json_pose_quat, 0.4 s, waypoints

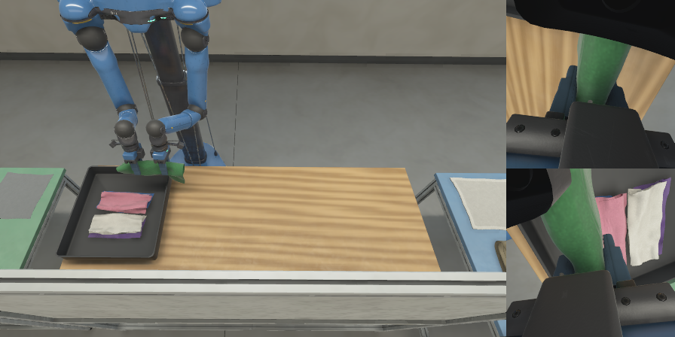R 482 -68 189, 28 0 -96, 96 -4 28, 32. L 481 58 189, 30 0 -95, -95 4 -30, 32. Base. Camera 1167 458 1278, -54 0 -84, 0 100 1
{"right": {"position": [0.482, -0.068, 0.189], "rotation": [0.098, 0.713, 0.686, 0.105], "gripper": 0.032}, "left": {"position": [0.481, 0.058, 0.189], "rotation": [0.108, -0.684, 0.714, -0.104], "gripper": 0.032}, "base": [0.000, 0.000, 0.000]}

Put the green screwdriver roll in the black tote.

{"right": {"position": [0.481, -0.068, 0.189], "rotation": [0.093, 0.713, 0.688, 0.101], "gripper": 0.024}, "left": {"position": [0.481, 0.058, 0.190], "rotation": [0.108, -0.682, 0.715, -0.106], "gripper": 0.023}, "base": [-0.004, -0.015, 0.000]}
